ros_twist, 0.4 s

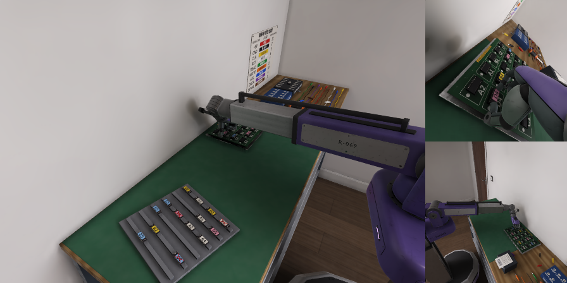R 702 -366 21, 1 -1 -100, -21 -98 1, 10, tips 17 25 104, 18 69 105, 7 33 70, -8 29 64, -17 31 57. Base. Camera 393 607 654, 30 -78 -55, -93 -37 2

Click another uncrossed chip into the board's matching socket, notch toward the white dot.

twist: {linear: {x: 0.000, y: 0.001, z: -0.015}, angular: {x: 0.00, y: 0.00, z: 0.00}}
gripper: {position: 0.000}
thumb: {thumb_x: -0.001, thumb_y: -0.002, thumb_z: 0.002}
index: {index_x: -0.002, index_y: 0.003, index_z: 0.002}
middle: {middle_x: 0.000, middle_y: 0.000, middle_z: 0.000}
ring: {ring_x: 0.000, ring_y: 0.000, ring_z: 0.000}
little: {little_x: 0.000, little_y: 0.000, little_z: 0.000}
cmd_vel: {linear: {x: 0.000, y: 0.000}, angular: {z: 0.000}}
